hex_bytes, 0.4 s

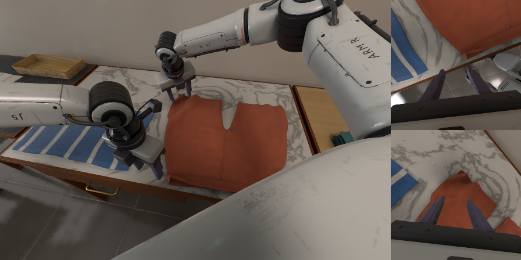R -62 423 514, 4 93 36, 91 -18 38, 64. L -137 427 183, 0 100 0, 91 0 -42, 61. Base. Head -25 52. Camera 684, 0 79 62, 100 0 0

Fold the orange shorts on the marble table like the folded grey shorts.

9C88248DE7938C7B1E80A8E18C483F7E87F86B785C800800800800800
